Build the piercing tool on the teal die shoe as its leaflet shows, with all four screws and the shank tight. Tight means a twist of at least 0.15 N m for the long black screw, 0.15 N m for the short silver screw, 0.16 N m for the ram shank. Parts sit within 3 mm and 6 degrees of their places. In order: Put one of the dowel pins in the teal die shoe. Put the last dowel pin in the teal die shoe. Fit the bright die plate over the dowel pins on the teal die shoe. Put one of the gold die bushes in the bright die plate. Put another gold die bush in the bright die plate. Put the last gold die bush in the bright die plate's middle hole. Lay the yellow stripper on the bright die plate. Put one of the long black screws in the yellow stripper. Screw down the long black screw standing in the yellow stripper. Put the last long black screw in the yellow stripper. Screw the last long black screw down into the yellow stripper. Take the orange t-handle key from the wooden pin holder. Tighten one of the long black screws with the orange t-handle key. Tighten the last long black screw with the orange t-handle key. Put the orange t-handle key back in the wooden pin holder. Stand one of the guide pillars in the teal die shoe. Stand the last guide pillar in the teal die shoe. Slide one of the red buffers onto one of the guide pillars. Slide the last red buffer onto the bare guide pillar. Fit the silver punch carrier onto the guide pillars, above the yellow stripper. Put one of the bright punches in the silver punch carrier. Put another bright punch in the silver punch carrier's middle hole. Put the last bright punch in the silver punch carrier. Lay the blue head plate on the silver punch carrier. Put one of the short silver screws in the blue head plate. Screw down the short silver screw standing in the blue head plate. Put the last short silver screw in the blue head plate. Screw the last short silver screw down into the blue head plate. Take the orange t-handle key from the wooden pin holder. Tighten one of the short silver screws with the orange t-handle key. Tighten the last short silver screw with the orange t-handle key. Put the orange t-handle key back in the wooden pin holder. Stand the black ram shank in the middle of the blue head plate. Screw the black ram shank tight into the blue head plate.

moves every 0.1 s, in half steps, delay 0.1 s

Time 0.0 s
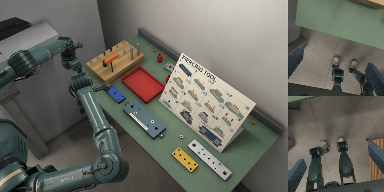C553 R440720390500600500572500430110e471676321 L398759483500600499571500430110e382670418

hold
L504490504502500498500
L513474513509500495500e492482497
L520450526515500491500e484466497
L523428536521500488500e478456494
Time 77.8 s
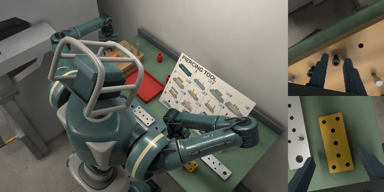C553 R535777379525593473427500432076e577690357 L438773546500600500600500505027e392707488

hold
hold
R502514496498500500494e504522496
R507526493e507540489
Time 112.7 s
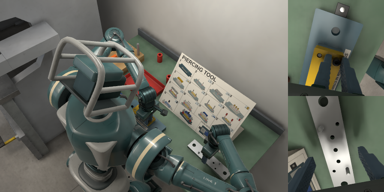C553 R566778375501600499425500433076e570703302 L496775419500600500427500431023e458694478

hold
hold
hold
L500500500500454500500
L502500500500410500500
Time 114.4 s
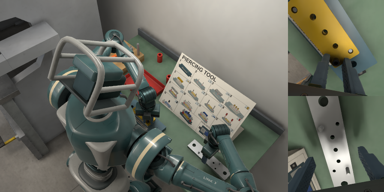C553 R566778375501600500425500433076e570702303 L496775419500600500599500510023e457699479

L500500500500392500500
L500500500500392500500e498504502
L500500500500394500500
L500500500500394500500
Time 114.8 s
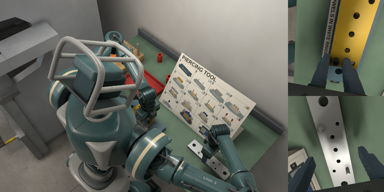C553 R566778375501600499425500433076e570703302 L496775419500600499560501580023e457700480

L500500500500394500500
L500500500500394500500
L500500498500392500500e502506500
L500500498502392502500
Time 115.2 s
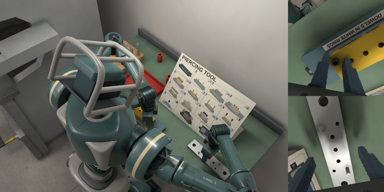C553 R566778375501600500425500433076e570703302 L496775419500600499483501599023e456703480

L500500500500394502500
L500500500500394500500
L500500500500394500500
L500500500500394500500
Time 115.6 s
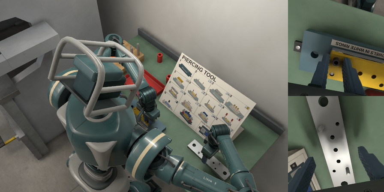C553 R566778375501600499425500433076e570703302 L496775418500600499416500555023e456706480

L500500500500392500500e500508498
L500500500502400500500
L500500500500440500500
L500500500500480500500
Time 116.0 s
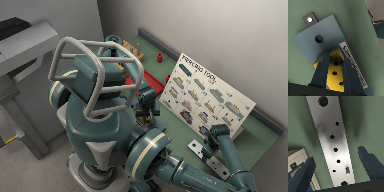C553 R566778375501600499425500433076e570703302 L496775418500600500401500483023e455708480

hold
L500500500500500500477
hold
hold
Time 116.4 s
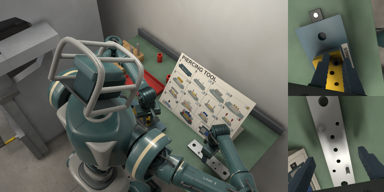C553 R566778375501600500425500433076e570703302 L496775419500600500402500479016e455708480

hold
hold
hold
L500500500500546500500
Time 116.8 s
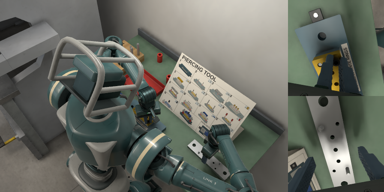C553 R566778375501600500425500433076e570703302 L496775419500600500402500479012e455708480

L500500500500592500500
L500500500500606500500
L500500500500606500500
L500500500500606500500e504482498
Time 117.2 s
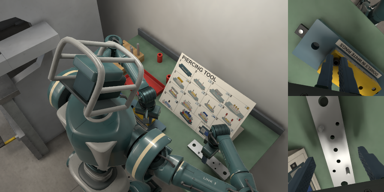C553 R566778375501600499425500433076e570703302 L496775419500600500414500552012e456706480

L500500500500606500500
L500500500500608500500
L500500500500608500500
L500500500500606500500
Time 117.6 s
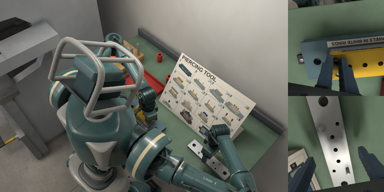C553 R566778375501600499425500433076e570703302 L496775418500600500480500598012e456703480

L500500500500606500500e502482500
L500500500500606500500
L500500500500606500500
L500500500500608500500
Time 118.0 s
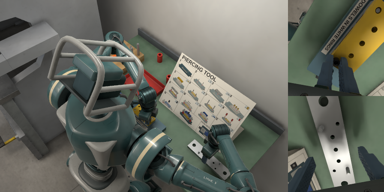C553 R566778375501600500425500433076e571702303 L496775418500600500557500582012e457700479

L500500500500608500500
L500500500498606500500
L500500500498606500500
L500500500500606500500
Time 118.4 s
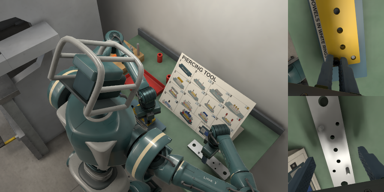C553 R566778375501600499425500433076e571702303 L496775418500600499599500514012e457699479

L500500500500608500500
L500500500500608500500e502484498
L500498500500606500500
L500498500500606500500
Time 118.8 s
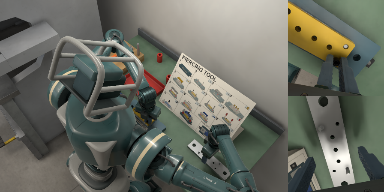C553 R566778375501600499425500433076e570702302 L496775418500600500578500437012e458696479

L500498500500608500500
L500498500500608500500
L500498500500606500500
L500498500500606500500
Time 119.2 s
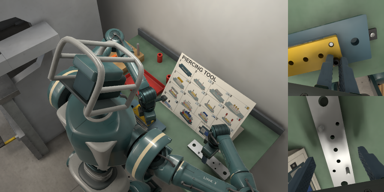C553 R566778375501600500425500433076e570702302 L496775418500600500507500400012e458696479

L500500500500608500500
L500500500500608500500e500488500
L500500502500600500500
L500500502500562500500
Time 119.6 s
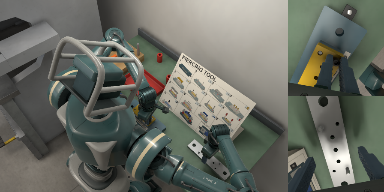C553 R566778375501600499425500433076e570703302 L496775418500600500433500426012e458694478

hold
hold
hold
L500500500500500500511
hold
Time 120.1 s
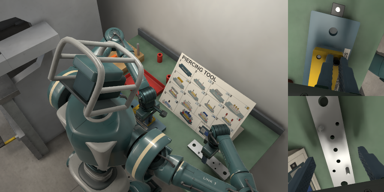C553 R566778375501600500425500433076e570703302 L496775418500600499427499432012e458694478

hold
hold
L500498500500476500500
L500496500500432500500
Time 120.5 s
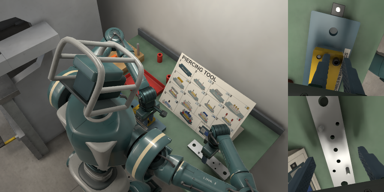C553 R566778375501600500425500433076e570703302 L496775419500600499428499430023e458694478

L500496500500404500500
L500498500500396500500e498498502
L498488502500416500500
L495470506500456500500
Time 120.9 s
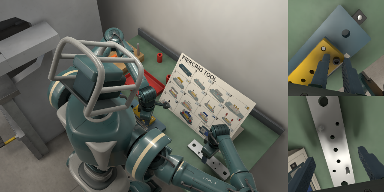C553 R566778375501600499425500433076e570703302 L496774419500600499490499401023e457694479

L488458521500476500500
L474454544500474500500
L466454561500468500503
L462460569500464502500
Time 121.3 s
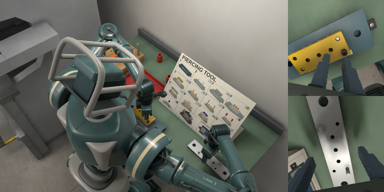C553 R566778375501600500425500433076e570703302 L492765426501600500514500401023e445688484

L461464571500464502500
L461468571500464500500
L459470571500462500500e409484512
L459472571500462502500
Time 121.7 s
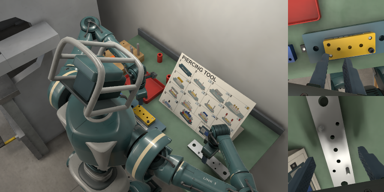C553 R566778375501600500425500433076e570703302 L483757441500600499542499409026e424684489

L461474571500464502500
L461476573502464500500
L459476573502462500500
L459478573500462502500
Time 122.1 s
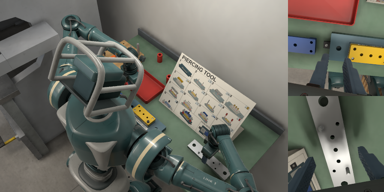C553 R566778375501600500425500433076e570703302 L474751457501600499566499425026e404685489

L461480573500464502500
L461482573502464500500e437504484
L459484573502462500500
L459486573500462500500
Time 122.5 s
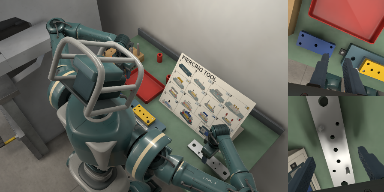C553 R566778375501600500425500433076e570703302 L465746474500600499585499447026e390687486

L459488573500464500500
L459488573502464502500
L459490573502462502500
L461494575502462500500
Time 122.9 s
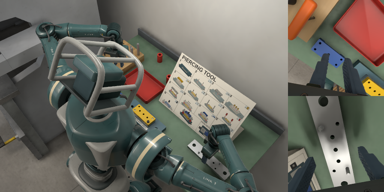C553 R566778375501600500425500433076e570703302 L456744490500600499596500473026e380691482

L461498575502464500500
L459500573500464500500e483502490
L459502573500462500500
L459506575502462500500
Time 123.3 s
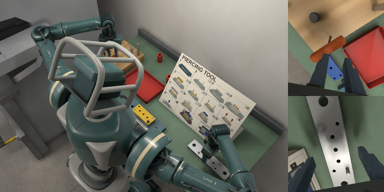C553 R566778375501600499425500433076e570703302 L447743506500600499600500502026e376692480

L459514573502464502500
L461520573502464500500
L461528571502464500500
L462538569500462500500
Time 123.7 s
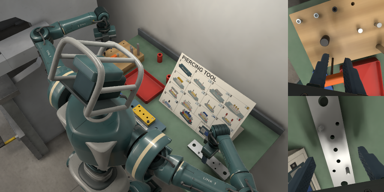C553 R566778375501600500425500433076e570703302 L438747523500600500595500530026e376694480

L466554563502464500500
L471574556502466500500
L478580540502470500500
L488574521502478500500e511510507
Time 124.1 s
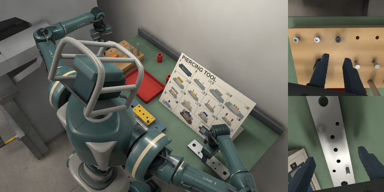C553 R566778375501600500425500433076e570703302 L430761536500600500584500555026e379697483

L497560508502488500500e510504505
L500544502
L500528498
L500512498
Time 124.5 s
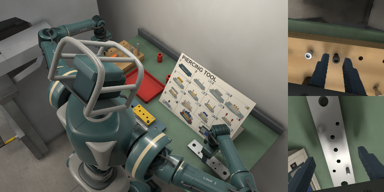C553 R566778375501600499425500433076e570703302 L429773538499600501579500561026e381699484

hold
hold
L502500500500500500474
hold
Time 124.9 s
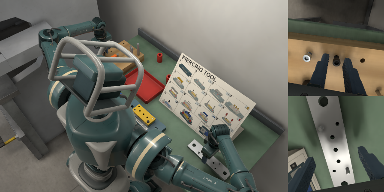C553 R566778375501600499425500433076e570703302 L429773538500600501579500561025e381699483

hold
hold
hold
hold
L500490500
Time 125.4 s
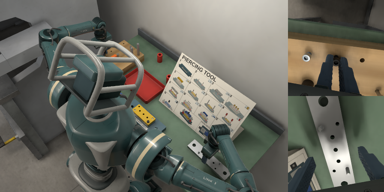C553 R566778375501600500425500433076e570703302 L429773538500600501579500561012e381699484

L500472500
L500458500
L500454498
L502442496498496500500
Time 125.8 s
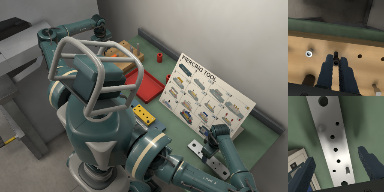C553 R566778375501600500425500433076e570703302 L430767537500600501579500561012e380697483

L505426490498492500500
L512416475500488500500
L524414458500484500500
L533424443500482502500
